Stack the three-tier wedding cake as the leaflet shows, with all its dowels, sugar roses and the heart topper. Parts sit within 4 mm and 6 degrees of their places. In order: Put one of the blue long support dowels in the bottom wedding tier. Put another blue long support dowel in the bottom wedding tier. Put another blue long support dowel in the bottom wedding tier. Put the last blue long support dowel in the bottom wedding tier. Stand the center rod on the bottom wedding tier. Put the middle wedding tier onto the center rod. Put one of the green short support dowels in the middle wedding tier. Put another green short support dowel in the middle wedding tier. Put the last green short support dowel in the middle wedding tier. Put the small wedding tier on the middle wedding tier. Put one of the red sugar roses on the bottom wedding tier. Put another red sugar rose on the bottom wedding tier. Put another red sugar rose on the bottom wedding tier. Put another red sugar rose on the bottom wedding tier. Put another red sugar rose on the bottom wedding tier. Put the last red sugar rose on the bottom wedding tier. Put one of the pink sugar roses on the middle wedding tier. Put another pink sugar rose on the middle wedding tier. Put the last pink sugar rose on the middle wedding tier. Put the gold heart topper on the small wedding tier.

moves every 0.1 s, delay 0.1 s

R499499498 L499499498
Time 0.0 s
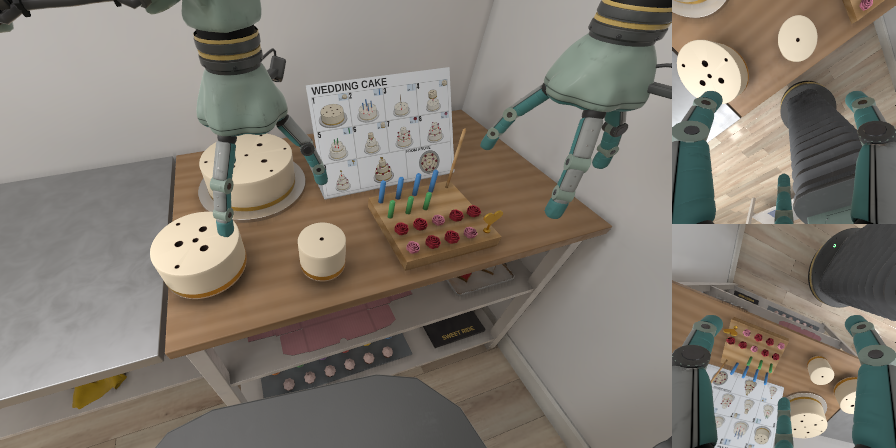C546 R568561334500600500402500482142t500418647i571541647m429541647e612497279 L475566334500600500598500518142t500582647i571459647m429459647e413512300 E489545

B502499497
B506497488
B512494475
B519490462
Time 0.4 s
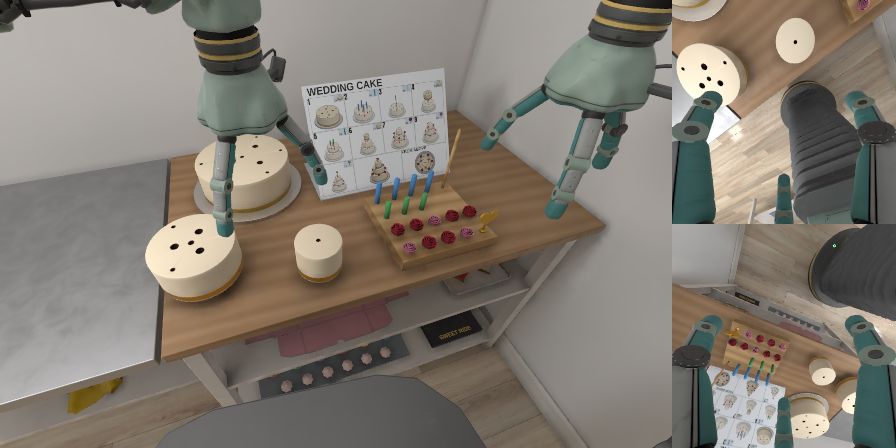C546 R568560334500600500402500482142t500418647i571541647m429541647e612497280 L475566335500600500598500518142t500582647i571459647m429459647e413512299 E489545

B525487450
R502500502 B529484441
B532481433
B535479427
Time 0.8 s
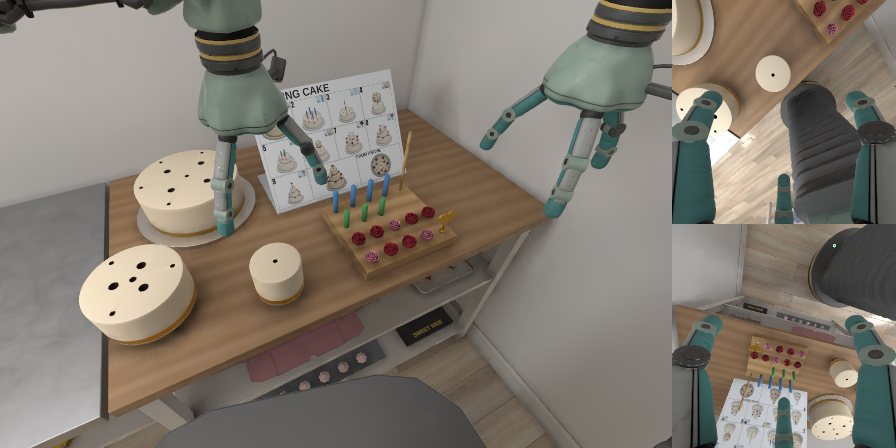C546 R568561335500600500402500482142t500418647i571541647m429541647e611497280 L475567335500600500598500518142t500582647i571459647m429459647e412512296 E489545

B537479423
B538478422
B537478422
B536479425
